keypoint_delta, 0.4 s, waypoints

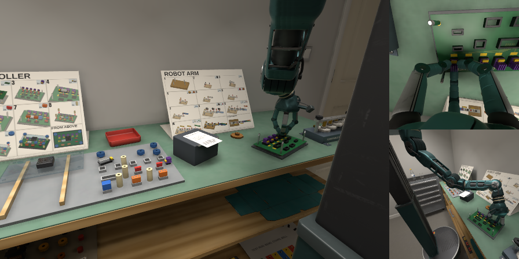R 381 325 843, 0 100 0, -99 1 -15, 11, tips 0 -15 151, 13 7 151, -10 6 150. Base. Camera 365, 1 36 93, 100 -3 0

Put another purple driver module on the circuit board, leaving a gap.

R501496499488501497509501501t500505498i493496497m504498498 B500500500
